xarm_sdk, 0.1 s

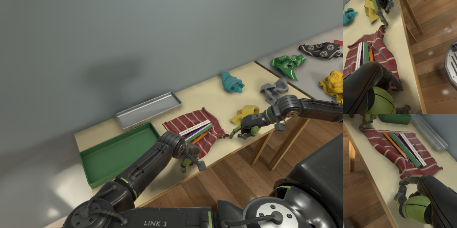R 341 -126 797, -13 8 -99, 82 58 -6, 0, tips 33 78 95, 29 110 121, 5 40 64, -10 38 59, -22 37 55. L 360 157 799, -6 17 -98, -30 94 18, 18, tips 15 -23 124, 15 -70 125, 6 -43 74, -10 -40 66, -21 -39 60. Base. Camera 53 390 1515, 59 -32 -74, -50 -87 -2
right.set_servo_cartesian([341.2, -125.9, 797.4, -176.4, -8.4, 124.7])
right.set_gripper_position(0)
right.move_thumb(32.7, 77.7, 94.7)
right.move_index(28.7, 110.0, 121.2)
right.move_middle(5.4, 40.0, 64.1)
right.move_ring(-10.0, 37.5, 58.5)
right.move_little(-22.2, 37.0, 54.6)
left.set_servo_cartesian([359.8, 157.2, 799.3, 169.7, -0.5, -161.9])
left.set_gripper_position(164)
left.move_thumb(14.9, -23.3, 124.2)
left.move_index(14.8, -70.4, 125.4)
left.move_middle(6.3, -43.3, 73.9)
left.move_ring(-9.9, -40.5, 66.0)
left.move_little(-21.2, -38.9, 59.6)
base.move(0.0, 0.0, 0.0)

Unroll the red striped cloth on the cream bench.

right.set_servo_cartesian([341.9, -125.8, 795.5, -176.4, -8.4, 124.6])
right.move_thumb(32.7, 77.6, 94.7)
right.move_index(28.8, 110.3, 121.2)
right.move_middle(5.3, 40.0, 64.0)
right.move_ring(-10.2, 37.5, 59.1)
right.move_little(-22.1, 37.4, 54.6)
left.set_servo_cartesian([360.0, 157.4, 798.3, 169.5, -0.5, -161.9])
left.set_gripper_position(171)
left.move_thumb(15.0, -23.7, 124.5)
left.move_index(15.0, -72.5, 126.1)
left.move_middle(6.3, -43.3, 74.0)
left.move_little(-21.0, -38.8, 59.6)
base.move(0.0, 0.1, 0.0)
